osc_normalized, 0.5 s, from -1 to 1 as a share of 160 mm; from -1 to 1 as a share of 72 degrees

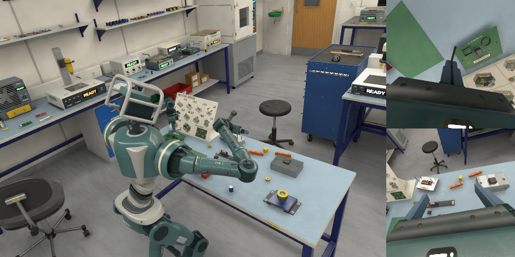R 536 -221 1071, 82 6 -57, 8 -100 0, 110. L 519 318 920, -1 0 -100, 71 71 -1, 3. Base. Camera -574 -1003 1883, 61 62 -50, 66 -74 -12

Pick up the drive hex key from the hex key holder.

[0.000, 0.000, 0.000, 0.000, 0.000, 0.000, -1.00, 0.000, 0.000, 0.000, 0.000, 0.000, 0.000, 1.00, 0.000, -0.004, 0.258]
